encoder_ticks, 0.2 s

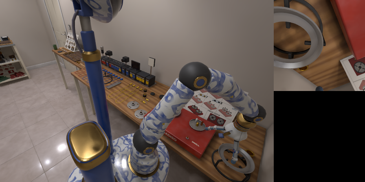R joints 24 20 -11 106 16 52 -83, 455 -206 122, 12 10 -99, 75 64 16, 142, tips 0 -105 131, 91 53 132, -91 52 132. Torso joints 528. Base. Camera -190 -265 731, 50 66 -56, 80 -59 1
2318,2279,1928,3257,2227,2642,1099,142,0,-105,131,91,53,132,-91,52,132,528,0,0,2048

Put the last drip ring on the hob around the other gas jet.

2370,2316,1920,3198,2234,2669,1042,142,0,-105,130,92,53,132,-91,53,132,528,0,0,2048
